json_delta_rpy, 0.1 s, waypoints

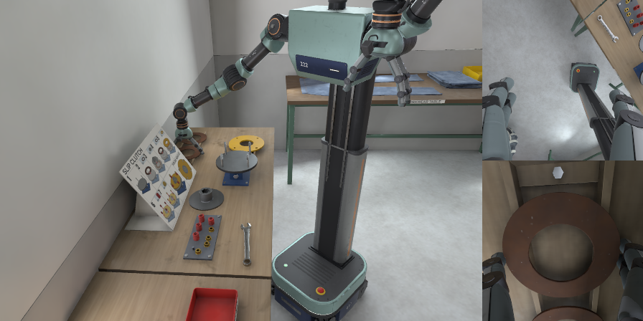R 372 -631 869, 0 0 -100, 67 -74 0, 126, tips 0 -85 140, 12 80 143, -12 80 143. L 410 362 1427, 0 0 -100, 0 -100 0, 126, tips 0 75 145, 12 -74 147, -12 -74 147. Base. Camera 1160 732 1699, -56 -66 -50, -74 67 -4

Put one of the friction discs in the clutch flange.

{"right": {"position": {"x": -0.8, "y": 8.1, "z": 41.2}, "rotation": {"roll": -0.5, "pitch": 0.1, "yaw": 0.0}, "thumb": {"thumb_x": 0.0, "thumb_y": 7.2, "thumb_z": 2.4}, "index": {"index_x": 0.0, "index_y": -3.0, "index_z": 1.0}, "middle": {"middle_x": 0.0, "middle_y": -3.0, "middle_z": 1.0}}, "left": {"position": {"x": 1.0, "y": -0.4, "z": -0.2}}, "base": {"forward": -0.1, "left": -0.3, "turn_left": 0.0}}
